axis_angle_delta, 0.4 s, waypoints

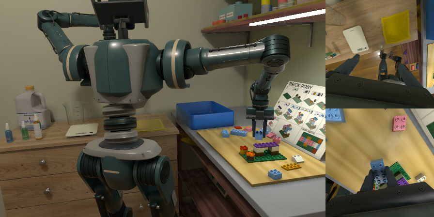R 268 -507 78, -1 0 -100, -5 -100 0, 30. L 380 260 402, 0 0 -100, 0 -100 0, 110. Base. Camera -897 -471 465, 92 32 -23, 32 -95 -4

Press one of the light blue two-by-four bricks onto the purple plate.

right position: -3.6 -1.9 2.4; rotation: 0.00 -0.01 -1.00 33.5; gripper: 0.0
left position: 0.0 0.0 0.0
base: 0.0 0.0 0.0
